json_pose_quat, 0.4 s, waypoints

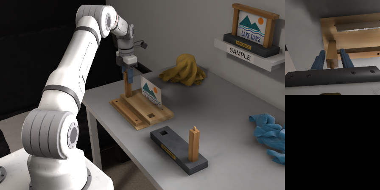R 633 416 115, 0 0 -100, -19 -98 0, 40. Base. Camera -210 -666 796, 57 66 -49, 75 -66 -3
{"arm": {"position": [0.633, 0.416, 0.115], "rotation": [0.001, -0.995, 0.098, -0.002], "gripper": 0.040}, "base": [0.000, 0.000, 0.000]}

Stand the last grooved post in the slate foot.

{"arm": {"position": [0.632, 0.416, 0.115], "gripper": 0.000}}
